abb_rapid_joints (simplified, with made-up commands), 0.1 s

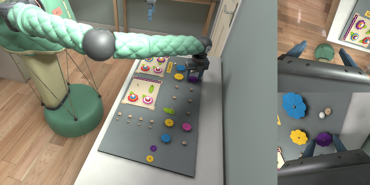R joints 96 27 -111 70 -79 74 -65, 971 -168 32, 0 0 -100, 96 28 0, 58. L joints 94 49 -84 119 -84 96 -110, 668 178 208, 0 0 -100, 0 -100 0, 110. Torso joints 581. Camera 839 -1006 739, -14 68 -72, 98 21 0
T_ROB_R: MoveAbsJ [96.2,26.9,-110.9,69.9,-78.6,74.3,-65.4], v10, fine, tool0;
T_ROB_R: g_MoveTo 57.8;
T_ROB_L: MoveAbsJ [94.0,49.4,-84.0,118.6,-83.9,96.5,-110.3], v10, fine, tool0;
T_ROB_L: g_MoveTo 110.0;
Set_torso [580.9];

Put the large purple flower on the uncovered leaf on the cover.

T_ROB_R: g_MoveTo 51.7;
